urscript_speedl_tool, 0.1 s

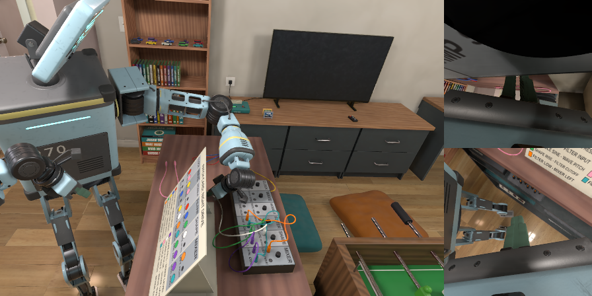R -376 595 610, 33 85 41, 77 0 -63, 0. L 2 765 822, -53 74 42, -61 1 -79, 9. Base. Camera 781, 4 55 83, 100 -7 0

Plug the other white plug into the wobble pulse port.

speedl(in_tool([0.000, 0.000, 0.000, 0.00, 0.00, 0.00]), a=5) # right
rq_move(254) # right
speedl(in_tool([-0.013, -0.045, -0.070, 0.02, 0.19, 0.10]), a=5) # left
rq_move(245) # left
set_base([0.000, 0.000, 0.00])
